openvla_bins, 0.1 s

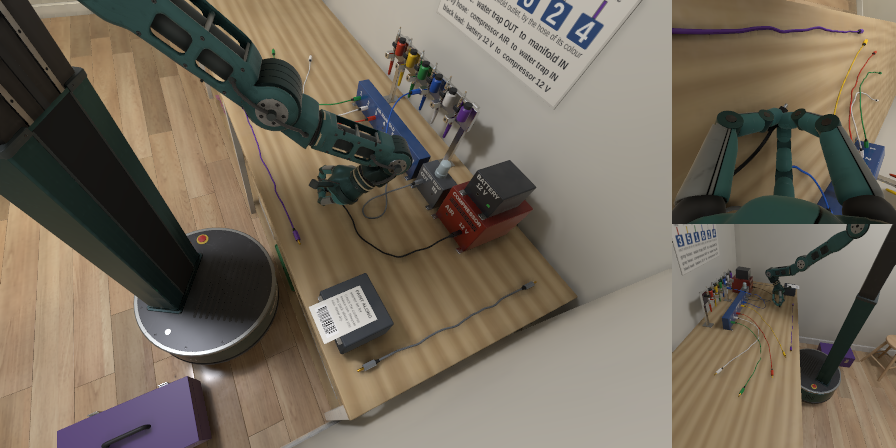R -35 -106 814, -54 -12 84, 44 -88 16, 0, tips 0 -10 148, 1 0 145, -10 6 150. Base. Camera 1432, 9 -54 -84

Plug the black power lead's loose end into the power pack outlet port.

143 129 126 124 141 137 48 128 128 128 128 128 128 129 128 127 128 128 128
